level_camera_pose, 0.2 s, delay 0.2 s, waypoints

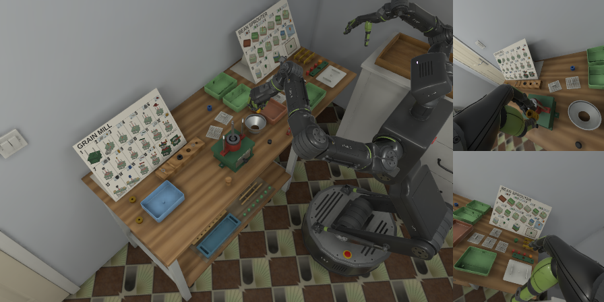R 587 971 1341, -19 97 -16, -62 0 78, 96, tips 15 -12 123, 21 106 124, 4 106 125, -13 107 122, -28 104 102. L 118 1015 953, 0 100 0, 100 0 1, 9, tips 14 -33 124, 25 -58 126, 6 -58 125, -10 -43 56, -22 -42 51. Base. Camera 1287, -1 81 59, 100 1 0
R647743585481597484438500578096t500500500i500500500m500500500r500500500l500500500 L529754488500600500600500501009t500500500i500500500m500500500r500500500l500500500 B500500500

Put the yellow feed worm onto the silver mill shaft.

R647743585480597485438500578096 L518751483500600500595500531000t504487496i497511496m500505498r499501501 B500500499
